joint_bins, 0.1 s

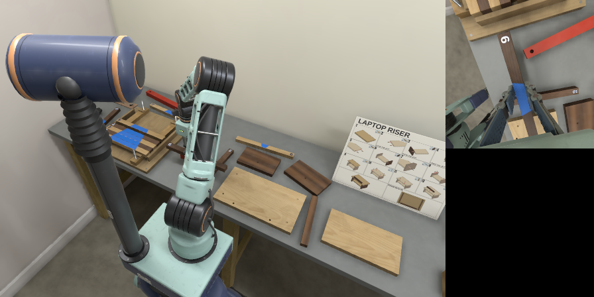R joints -7 31 35 111 -25 46 -34, 403 261 118, 0 0 -100, 100 0 0, 25. Torso joints 402. Base. Camera -329 -290 991, 64 35 -68, 49 -87 2

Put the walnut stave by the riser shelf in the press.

128 128 128 127 128 129 128 28 128 128 128 128
